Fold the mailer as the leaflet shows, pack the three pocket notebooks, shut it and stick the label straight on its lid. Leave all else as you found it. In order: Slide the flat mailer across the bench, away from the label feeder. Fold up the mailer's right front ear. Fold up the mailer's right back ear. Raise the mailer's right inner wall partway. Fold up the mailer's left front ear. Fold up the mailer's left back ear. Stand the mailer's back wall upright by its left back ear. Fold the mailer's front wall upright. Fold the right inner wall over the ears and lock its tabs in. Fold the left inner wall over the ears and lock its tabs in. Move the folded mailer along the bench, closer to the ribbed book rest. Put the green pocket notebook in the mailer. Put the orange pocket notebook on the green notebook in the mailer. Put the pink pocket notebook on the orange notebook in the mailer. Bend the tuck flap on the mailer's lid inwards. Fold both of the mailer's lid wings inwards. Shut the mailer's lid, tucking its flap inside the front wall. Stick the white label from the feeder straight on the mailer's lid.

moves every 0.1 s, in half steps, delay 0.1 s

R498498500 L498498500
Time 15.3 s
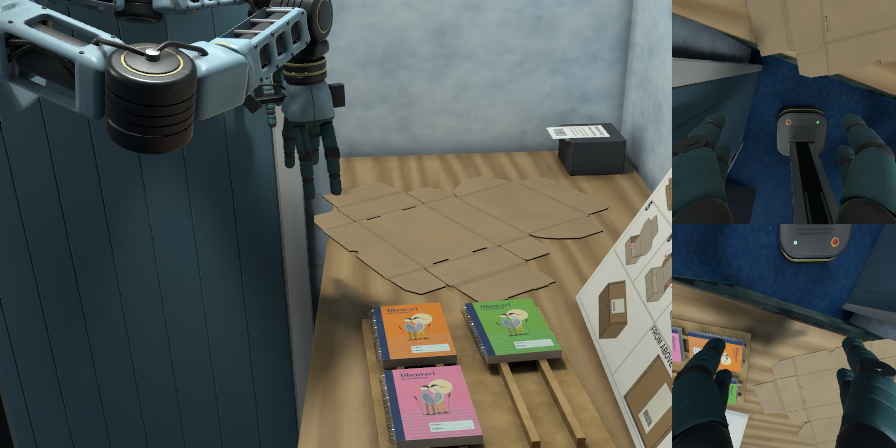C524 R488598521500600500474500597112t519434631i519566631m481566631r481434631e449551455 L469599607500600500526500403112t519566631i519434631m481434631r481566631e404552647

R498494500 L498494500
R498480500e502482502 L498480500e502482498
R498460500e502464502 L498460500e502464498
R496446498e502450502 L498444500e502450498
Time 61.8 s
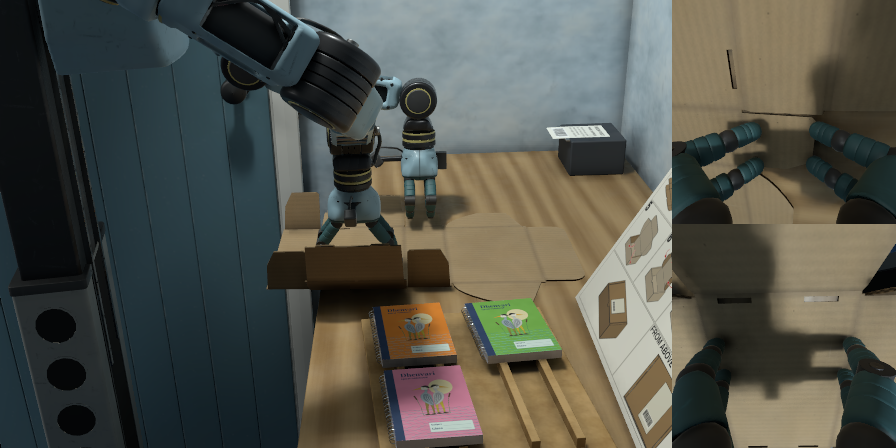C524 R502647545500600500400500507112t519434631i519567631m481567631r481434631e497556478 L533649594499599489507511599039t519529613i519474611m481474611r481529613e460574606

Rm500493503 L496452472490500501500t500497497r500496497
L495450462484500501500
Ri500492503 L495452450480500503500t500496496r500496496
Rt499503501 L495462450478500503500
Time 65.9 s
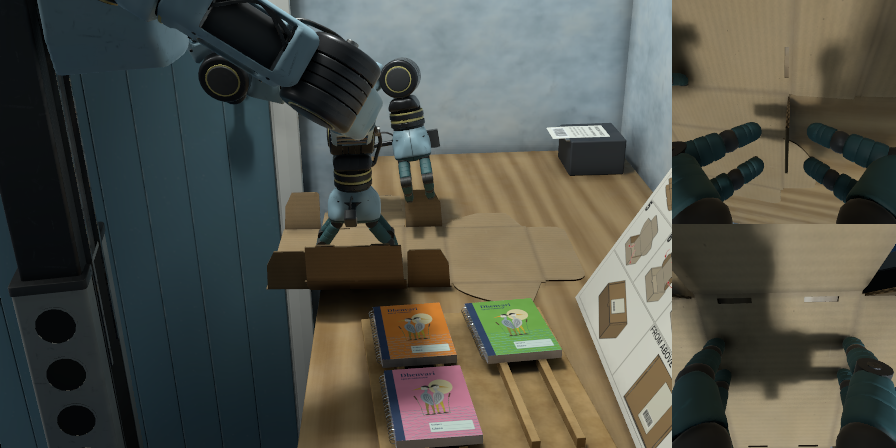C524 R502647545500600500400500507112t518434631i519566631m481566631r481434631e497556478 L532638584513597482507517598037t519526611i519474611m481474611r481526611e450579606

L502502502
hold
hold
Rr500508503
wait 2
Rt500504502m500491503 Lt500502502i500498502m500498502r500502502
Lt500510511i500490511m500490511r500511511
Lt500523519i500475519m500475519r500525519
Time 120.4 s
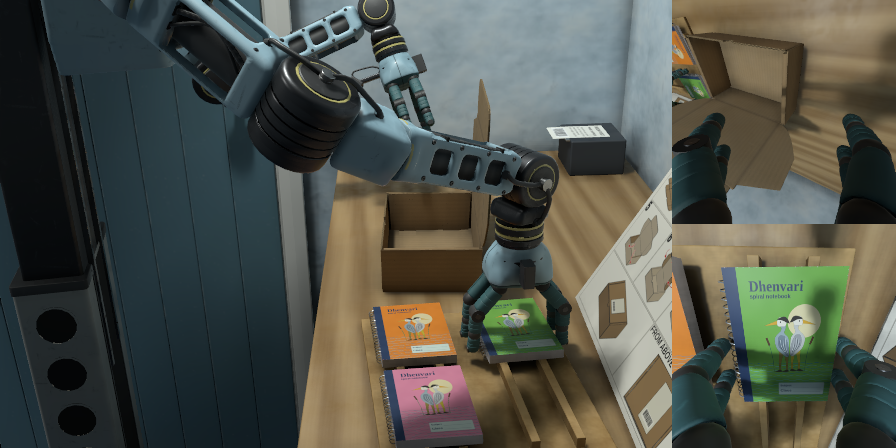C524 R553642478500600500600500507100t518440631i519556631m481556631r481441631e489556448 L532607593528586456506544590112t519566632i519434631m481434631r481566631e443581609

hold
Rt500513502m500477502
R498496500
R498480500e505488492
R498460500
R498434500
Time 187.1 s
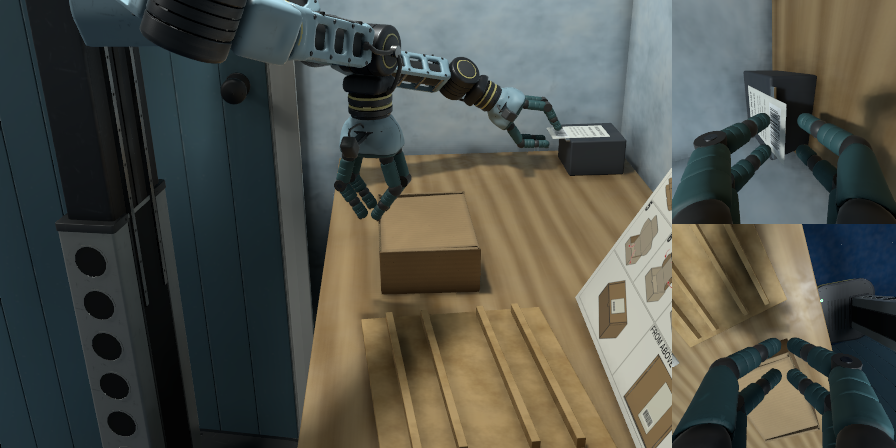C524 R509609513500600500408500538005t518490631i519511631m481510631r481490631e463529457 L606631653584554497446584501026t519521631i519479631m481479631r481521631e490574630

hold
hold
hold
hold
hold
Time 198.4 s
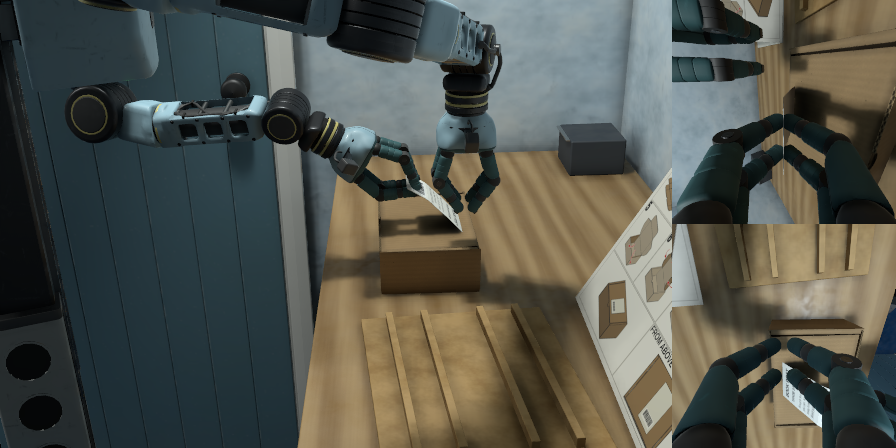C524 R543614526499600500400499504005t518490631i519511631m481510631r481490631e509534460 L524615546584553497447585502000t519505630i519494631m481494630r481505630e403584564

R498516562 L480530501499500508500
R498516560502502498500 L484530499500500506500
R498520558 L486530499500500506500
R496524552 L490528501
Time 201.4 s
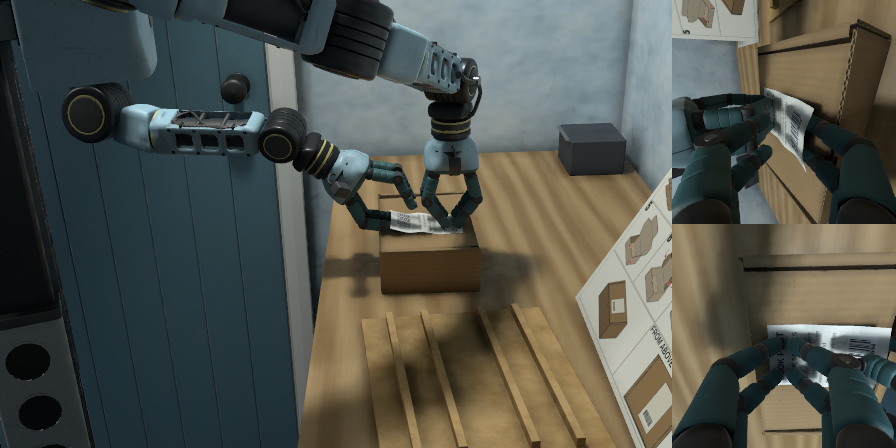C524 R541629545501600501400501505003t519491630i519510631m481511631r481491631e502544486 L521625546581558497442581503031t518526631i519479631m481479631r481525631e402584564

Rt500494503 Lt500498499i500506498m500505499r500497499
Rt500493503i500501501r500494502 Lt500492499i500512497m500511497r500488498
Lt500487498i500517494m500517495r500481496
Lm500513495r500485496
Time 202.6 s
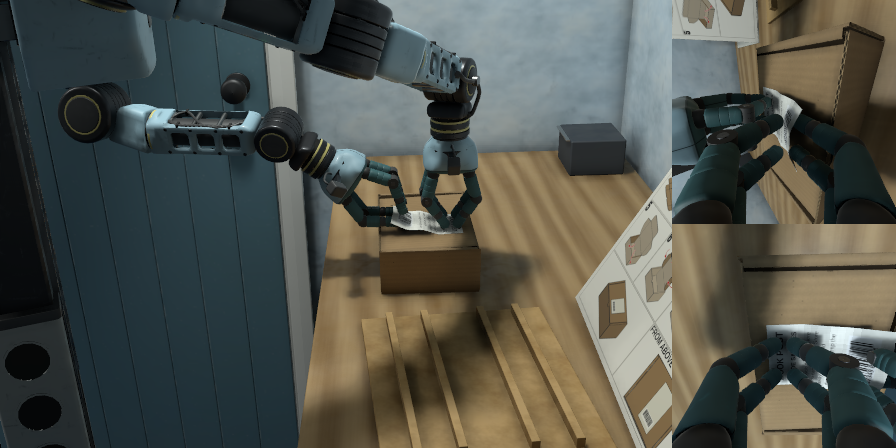C524 R540629545501600500400501505004t519490631i519510631m481511631r481490631e502544486 L519625546581559497441581503008t518515631i519491630m481492629r481514630e401584564

Rt499492503 L486496501
L476496502t501504500i500489501m500489501r500506501
Ri500501500 L468496502t500507500i500487501m500487501r500509501
Rt499492503i500499500r500493502 L460496503
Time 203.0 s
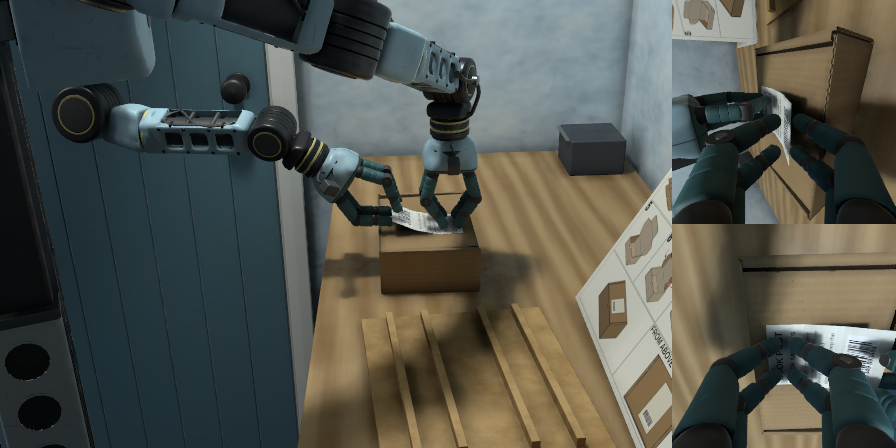C524 R540629545501600500400501505006t519490631i519512631m481511631r481489631e502544486 L516624547581559497441581502015t519517631i519487630m481486630r481516630e398584565

L460494503t500503500
L472496502
hold
Rt499492502
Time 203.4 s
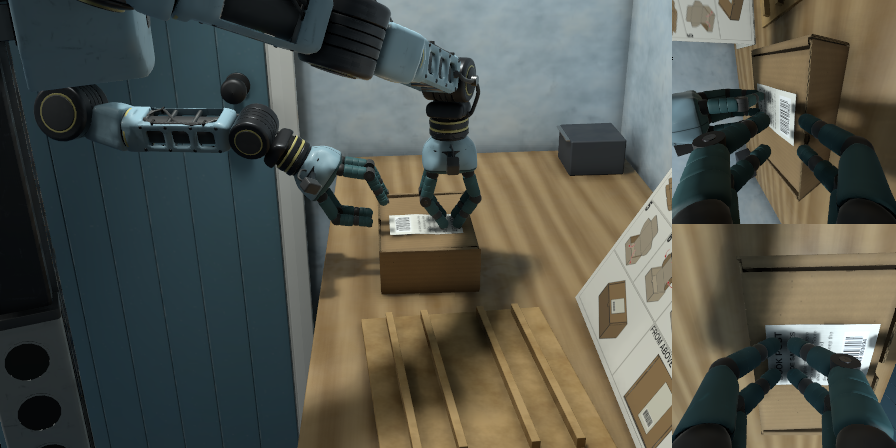C524 R540629545501600500400501505006t519489631i519511631m481511631r481489631e502544486 L509623547581559497441581503027t518522631i519479631m481478631r481522631e391583565

L502502500
Rt499493502
Rr500495502
hold
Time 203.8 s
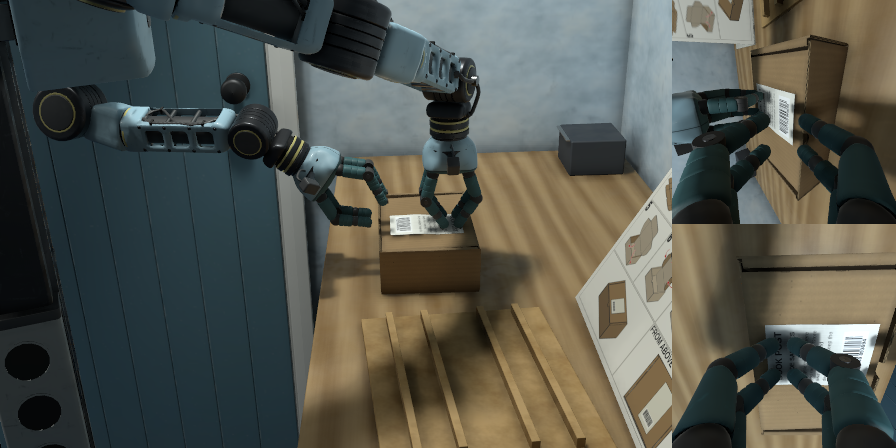C524 R540629545501600500400501505007t518488631i519511631m481511631r481488631e502544486 L509623547581559497441581503027t519522631i519478631m481478631r481522631e391583565

Rt500495502 L504502500
hold
L504502500
hold
Rt500496503r500496502 L502502500
hold
Rt500496502
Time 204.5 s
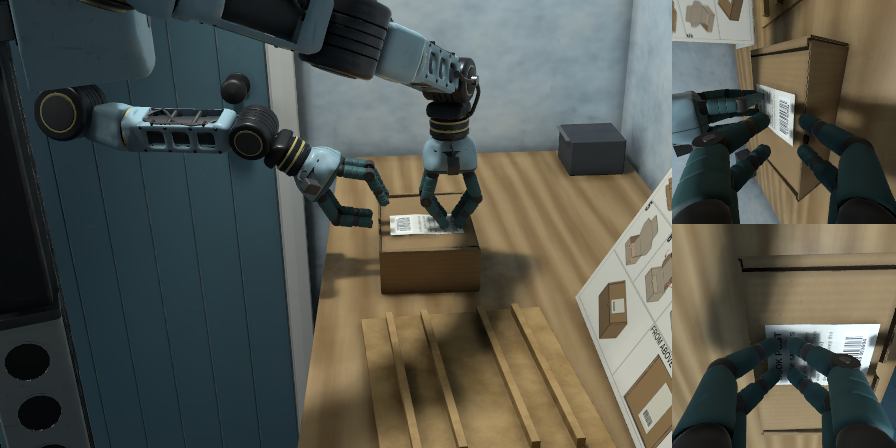C524 R540629545501600500400501505007t518488631i519511631m481511631r481489631e502544486 L510623547581559497441581503027t519522631i519478631m481478631r481522631e391583565

R498508498t500496502 L499494508
R498494498 L492480523
R488482499e515484485 L481462539
R466478500t500497501r500498501 L472444558
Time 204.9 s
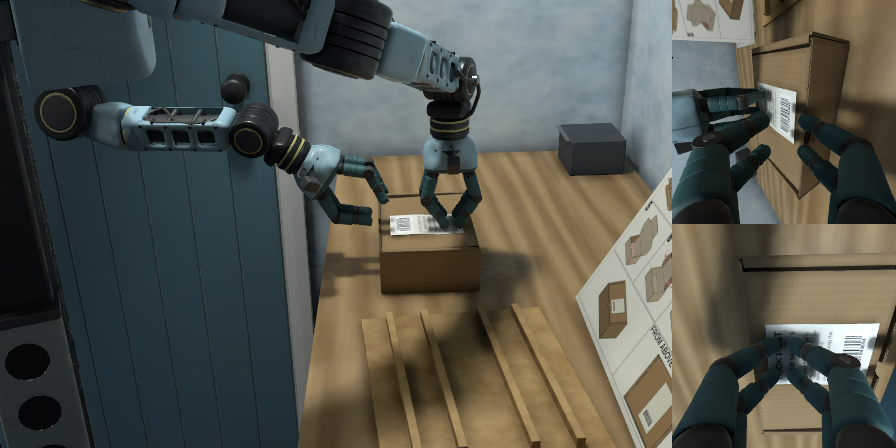C524 R540628545501600500400501505007t518488632i519511631m481511631r481488632e502544486 L509622548581559497441581502027t519522631i519478631m481478631r481522631e391583566

R448484500t500502499r500502499 L466436560
R444500498t500504498r500504498 L467444552
R458516499 L478462536
R476528500 L489482521
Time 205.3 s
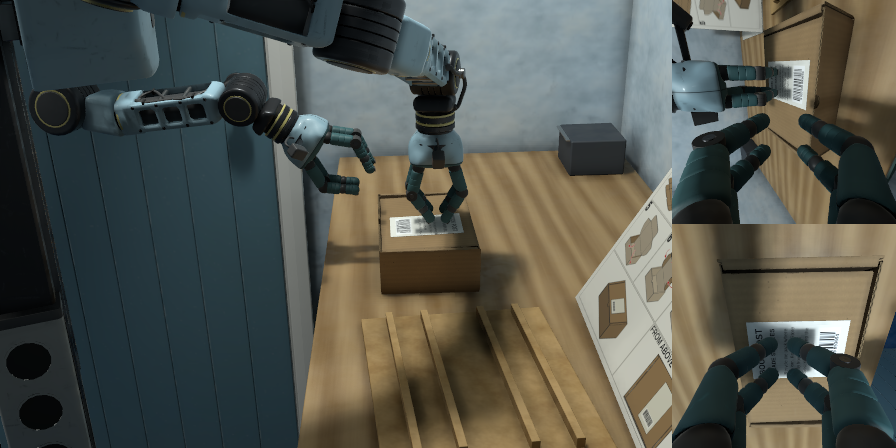C524 R533626546501600500400501505008t518487632i519511631m481511631r481487632e505541481 L504612558581559496441581502027t519522631i519478631m481478631r481522631e385583575

R490528499 L499494508
R496518498
R494506498
R494490498
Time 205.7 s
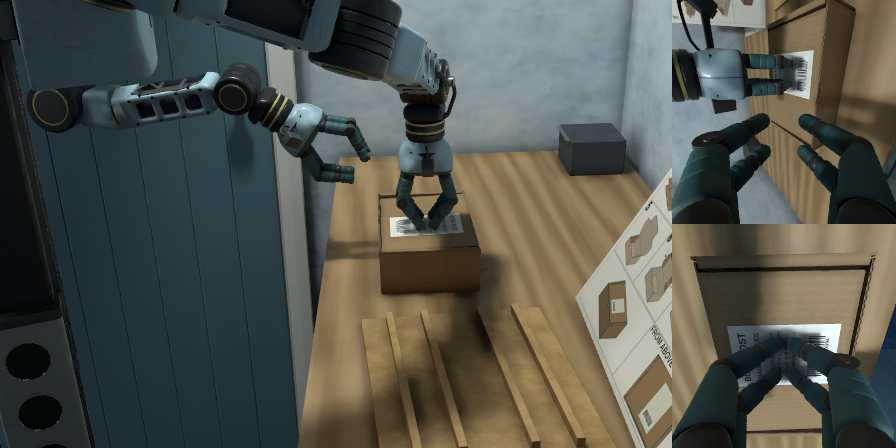C524 R531629546501600500400501505005t519490631i519511631m481511631r481489631e504543481 L503610561581559497441581502027t519522631i519478631m481478631r481522631e384582577

R484478499
R464474500
R448484500
R452504499
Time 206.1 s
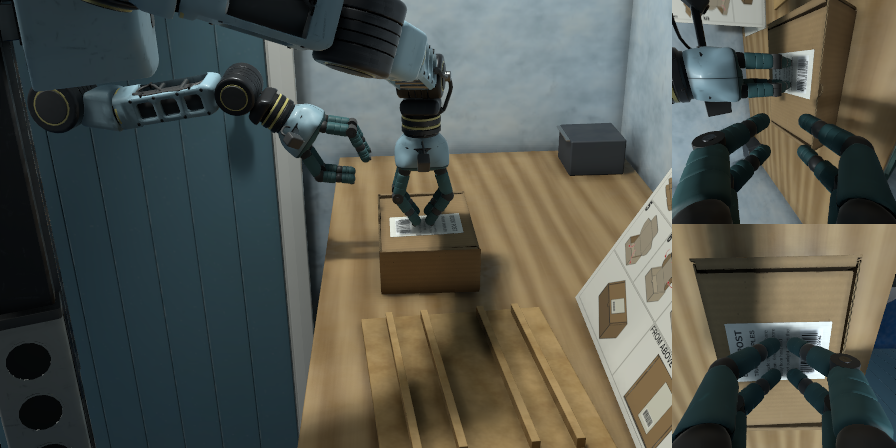C524 R528626546500600500400500505006t518489631i519511631m481511631r481489631e505542479 L504610561581559497441581502027t519522631i519478631m481478631r481522631e384582577

R464520500
R480530501
R490528501
hold
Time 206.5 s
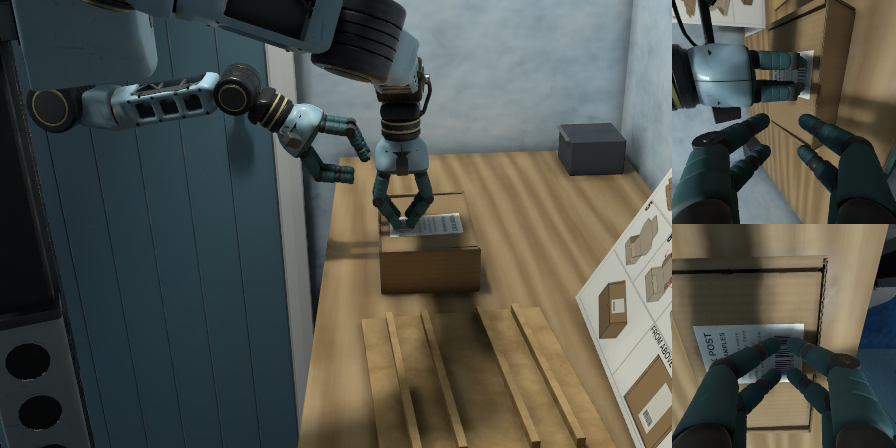C524 R521629546500600500400500505006t518489631i519511631m481511631r481489631e505543478 L503610561581559497441581502027t519522631i519478631m481478631r481522631e384582577

R496506498
R496492498
R498480498
R500470498
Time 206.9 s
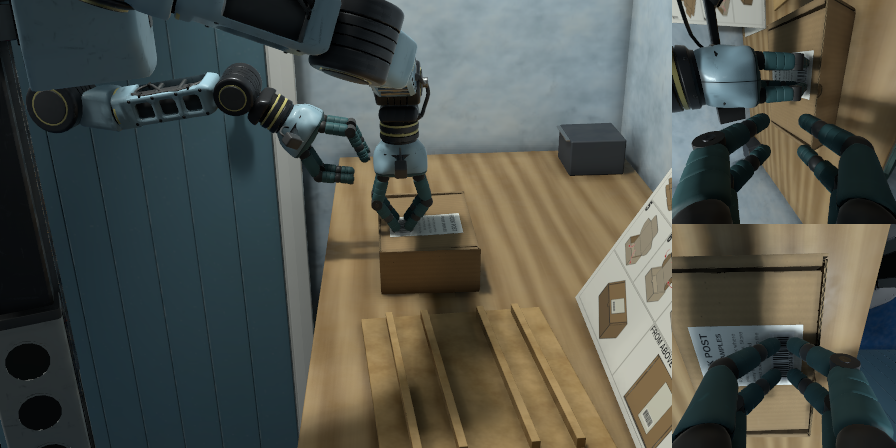C524 R521629546501600500400501505006t518489631i519511631m481511631r481489631e505544478 L503610561581559497441581502027t519522631i519478631m481478631r481522631e384582577

R498472498
hold
R498492498
hold
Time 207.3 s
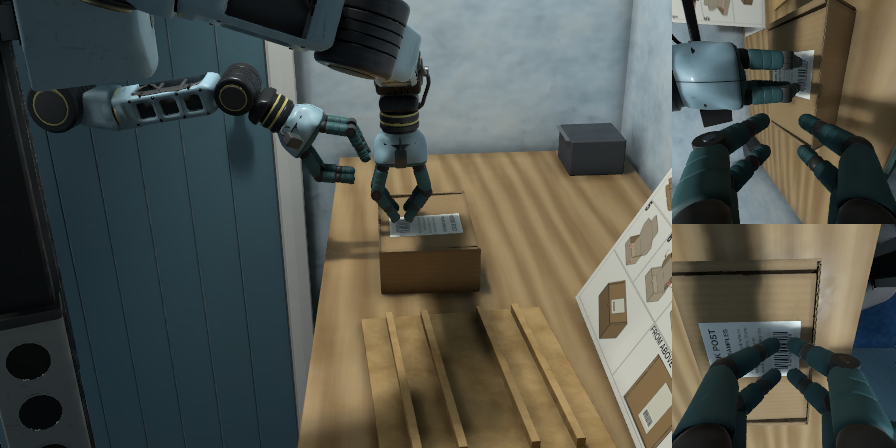C524 R521625546500600501400500505006t518489631i519511631m481511631r481489631e506542476 L503610561581559497441581502027t519522631i519478631m481478631r481522631e384582577

hold
hold
hold
hold
L494498498
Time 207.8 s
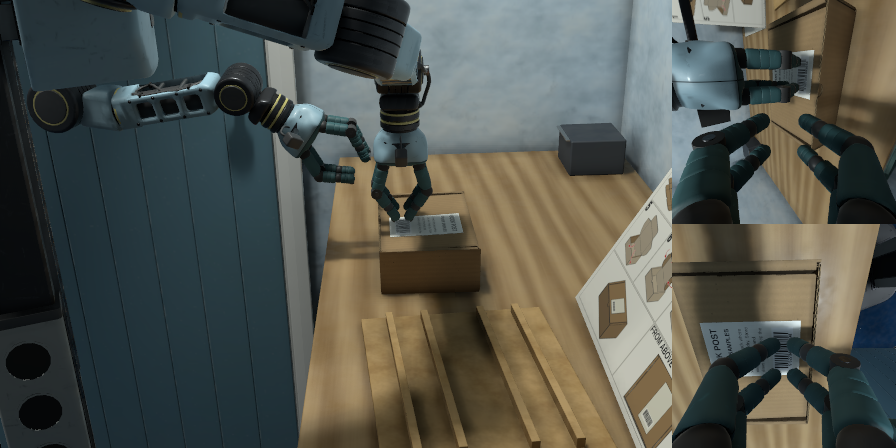C524 R521625546500600500400500505006t518489631i519511631m481511631r481489631e506542476 L504610561581559497441581502027t519522631i519478631m481478631r481522631e384582577

R498500500
hold
hold
hold
R497476492t500491500i500509500m500509500r500491500e509480491 L496490502t500510500i500490500m500490500r500509500
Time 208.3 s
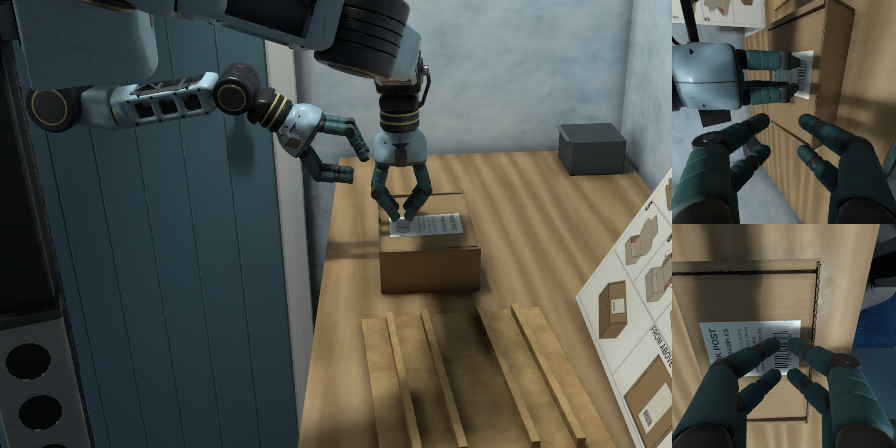C524 R521625546500600500400500505006t518489631i519511631m481511631r481489631e506542476 L503610561581559497441581502027t519522631i519478631m481478631r481522631e383582577

R495452482t500479500i500521500m500521500r500479500 L494480506t500514500i500486500m500486500r500514500
R491430459t500476500i500525500m500525500r500475500 L491468513t500512500r500512500
R490424437 L489462515
R488426417 L489460517
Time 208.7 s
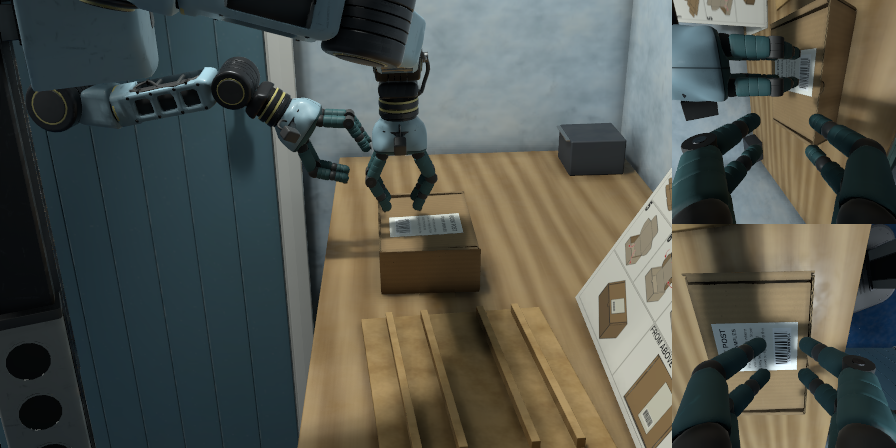C524 R521618543500600501400500505040t518471632i519527632m481527632r481473631e508537472 L502607562581559497441581502050t519534631i519467631m481467631r481533631e383582578

R488436407 L491460515i500498500
R488452417 L493468513
R492464438 L495476510
R494480464
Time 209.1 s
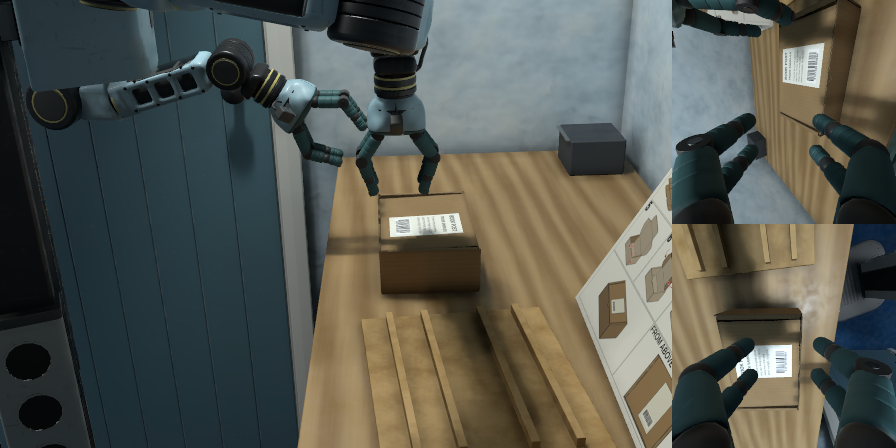C524 R519606528501600501400501505057t518463631i519537631m481537631r481463631e510530455 L501600565581559497441581503055t519536631i519464631m481464631r481536631e382582581

L498494504
hold
hold
hold
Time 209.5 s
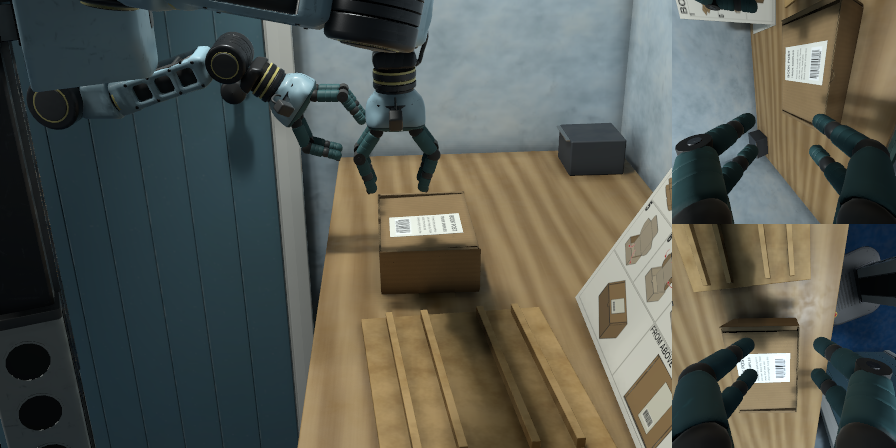C524 R518604524500600501400500505057t518463631i519537631m481537631r481463631e509529450 L501599566581559497441581502055t519536631i519464631m481464631r481536631e382582581

hold
hold
hold
hold
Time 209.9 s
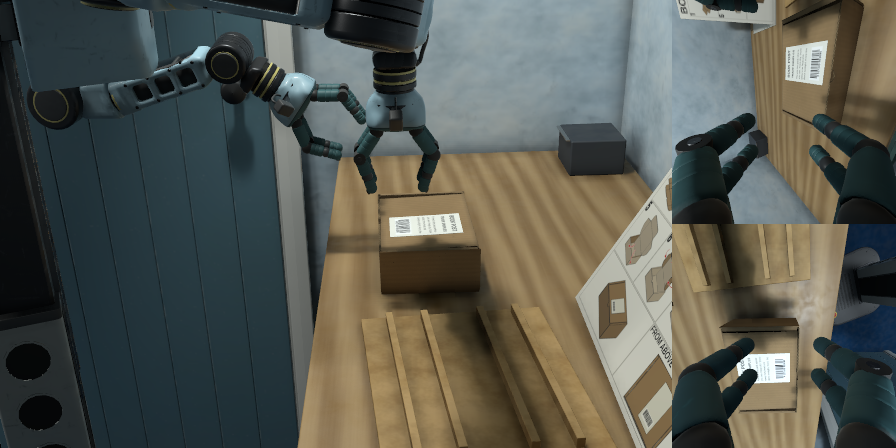C524 R518604524500600500400500505057t518463631i519537631m481537631r481463631e509529450 L501598566581559497441581503055t519536631i519464631m481464631r481536631e382582581

hold
hold
hold
hold
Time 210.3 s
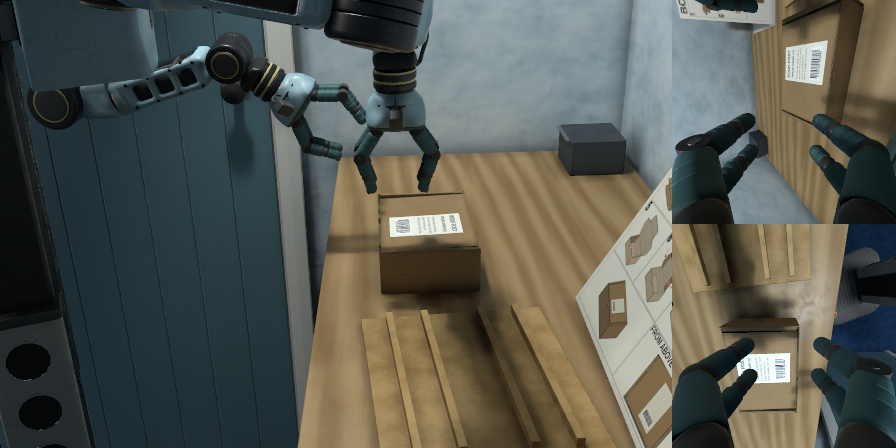C524 R518604524500600500400500505057t518463631i519537631m481537631r481463631e509529450 L501598566581559497441581502055t519536631i519464631m481464631r481536631e382582581

done
